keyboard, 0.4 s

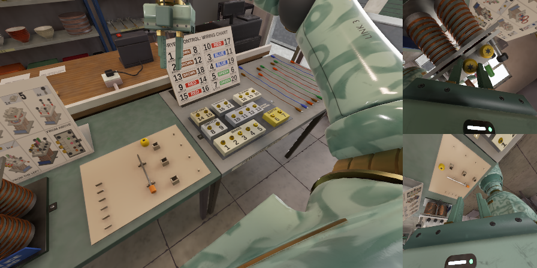R -80 192 404, -7 92 -38, 98 -1 -19, 30. L -620 328 36, 62 25 74, -37 -74 56, 32. Base. Camera 518, 0 76 65, 100 0 0

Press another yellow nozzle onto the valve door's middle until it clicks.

L> d6 f2 w6 k1 x10
